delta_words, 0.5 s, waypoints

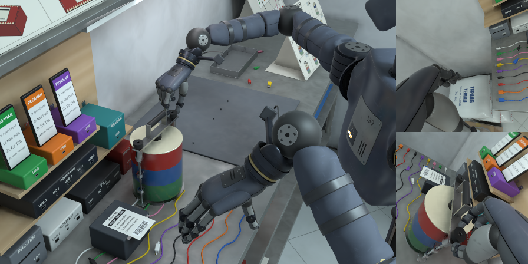R -61 746 1205, -6 99 -12, -68 -13 -72, 16, tips 13 25 124, 16 67 126, 7 45 63, -10 43 55, -22 42 51. L 49 598 598, 0 100 0, 100 0 9, 96, tips 15 12 123, 21 -106 124, 4 -106 125, -13 -107 122, -28 -104 102. Base. Camera 973, 1 56 83, 100 -2 0

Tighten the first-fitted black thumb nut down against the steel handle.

R down 1 open 4t502497500i499504499m500499510r500498508l501497506 L right 1 near 1 B500500501
